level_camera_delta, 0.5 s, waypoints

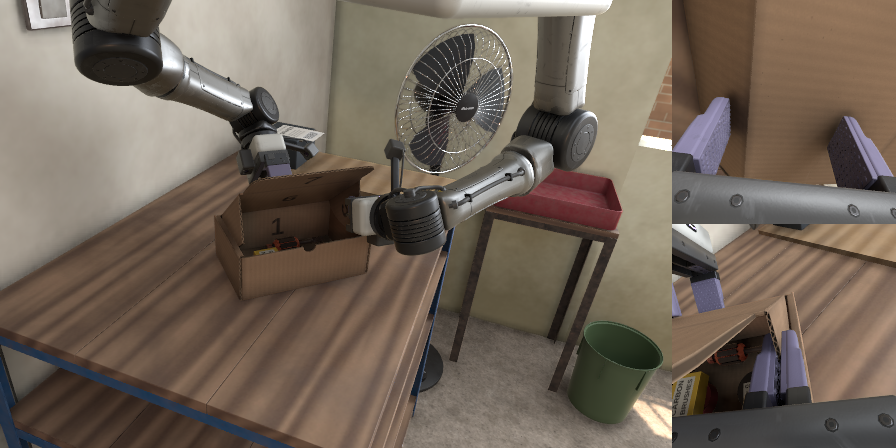R 65 373 758, -41 33 85, 91 3 42, 2. L -76 384 794, 33 67 -66, 30 -74 -60, 84. Base. Camera 1329, 4 47 88, 100 -8 0

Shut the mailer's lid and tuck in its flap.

R500500500500500500517 L501503497500500500500 B500500500
